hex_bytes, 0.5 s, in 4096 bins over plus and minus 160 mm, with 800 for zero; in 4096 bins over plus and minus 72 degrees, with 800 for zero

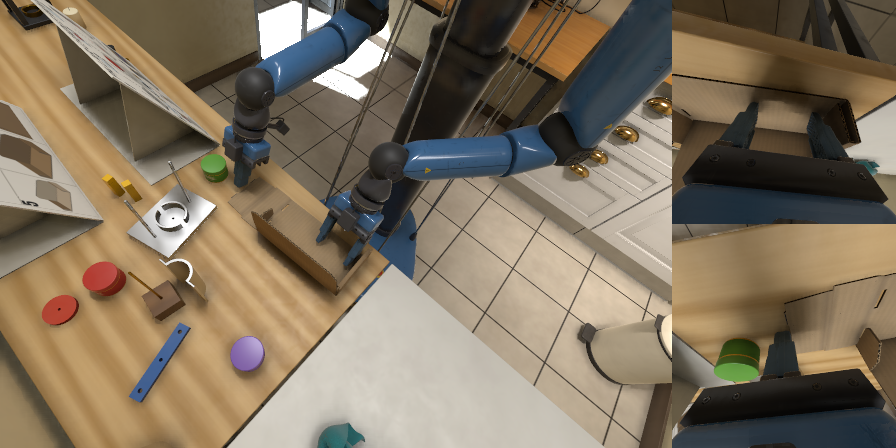R -146 611 445, -20 94 -27, 77 -2 -64, 0. L 81 613 284, -33 86 -39, 76 -1 -66, 69. Base. Camera 634, 11 87 49, 99 -13 0

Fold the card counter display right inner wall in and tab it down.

82284F84C8018017FCFFF80080080080080080040F800800800
